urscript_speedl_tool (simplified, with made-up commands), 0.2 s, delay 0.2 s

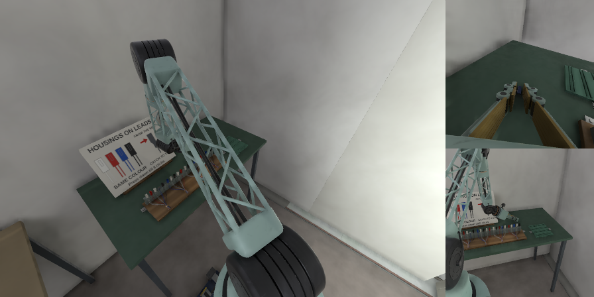R -205 792 1008, 29 57 77, 94 0 -35, 19. Camera 820, 0 65 76, 100 0 0

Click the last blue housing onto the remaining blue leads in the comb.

speedl(in_tool([0.000, 0.000, 0.000, 0.00, 0.00, 0.00]), a=5)
rq_move(252)
